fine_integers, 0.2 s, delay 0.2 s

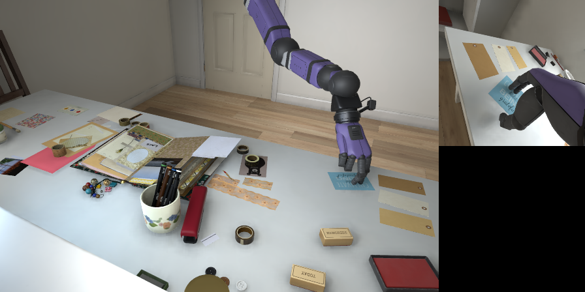R 513 522 17, -6 -4 -100, 81 58 -7, 56, tips 15 13 122, 23 83 123, 6 83 123, -8 31 78, -18 32 70. Base. Camera 1269 508 511, -76 -39 -52, -45 89 -1
51292,52225,1744,-14245,-27629,959,5551,1462,1266,12165,2350,8326,12292,601,8307,12297,-837,3134,7841,-1791,3190,7028,0,0,0

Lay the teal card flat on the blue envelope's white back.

47486,51239,1511,-14397,-27624,869,5588,1530,1265,12206,2346,8353,12279,680,8272,12300,-849,3186,7835,-1743,3203,7055,0,-4,0
